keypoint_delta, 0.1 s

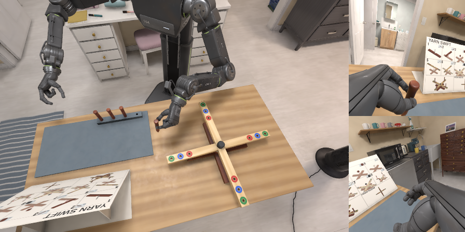R -518 595 411, 51 58 -64, -79 0 -62, 44, tips 12 11 104, 20 68 105, 5 68 105, -8 34 55, -17 33 50. L -63 595 288, -79 58 -21, -26 0 97, 5, tips 13 -27 104, 13 -50 105, 6 -38 52, -9 -35 47, -18 -36 43. Base. Camera 767, 1 88 48, 100 -1 0

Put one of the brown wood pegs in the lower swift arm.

R500500500503500503496500497t500501500i500500500m500500500r500500499l500500500 L553494454508500466511500477t501487496i502513495m500500500r500500500l500500500 B500500500
